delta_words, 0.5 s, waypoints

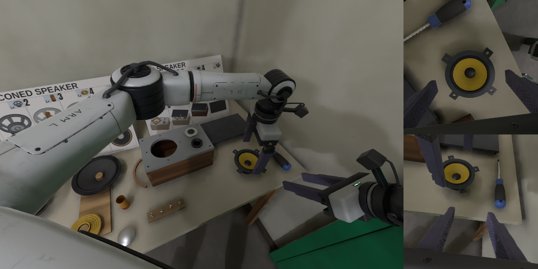R 279 421 218, -23 76 60, 93 -1 37, 60. L 175 442 334, 0 100 0, 4 0 -100, 128. Base. Head 18 46. Camera 536, 0 72 70, 100 0 0

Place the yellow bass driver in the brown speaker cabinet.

R right 0 tipaway 0 L right 1 down 34 away 1 tipaway 0 B500500500 E500500
